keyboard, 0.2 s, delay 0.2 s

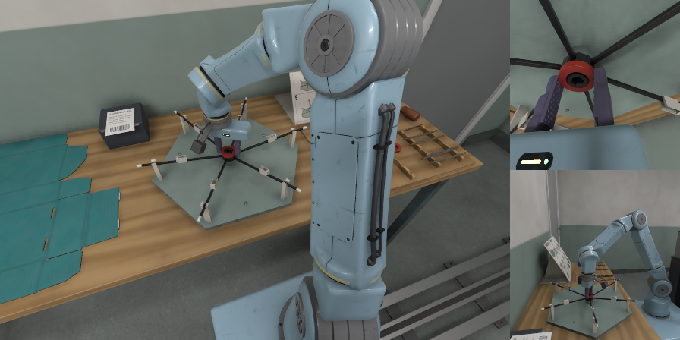R -90 457 484, -1 100 2, -98 -1 18, 39. Base. Camera 1267, 0 75 66, 100 0 0

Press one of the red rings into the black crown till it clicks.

> z11
